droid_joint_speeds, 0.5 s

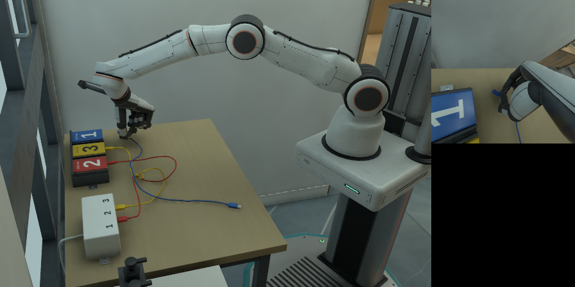R joints 45 64 52 -57 90 91, 487 -580 18, 10 5 -99, -88 -46 -12, 0, tips 21 59 155, 27 74 157, 10 64 89, -15 62 79, -32 60 72. Torso joints 526. Base. Camera 1055 572 773, -55 -66 -52, -78 62 4

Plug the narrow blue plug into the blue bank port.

[-0.03, 0.54, -0.90, -0.41, 0.88, -0.26, 1.00, -0.002, -0.010, 0.007, -0.002, 0.010, 0.007, -0.001, -0.001, 0.005, 0.000, -0.002, 0.002, 0.001, -0.003, 0.004, 0.001, 0.000, 0.000, 0.000]
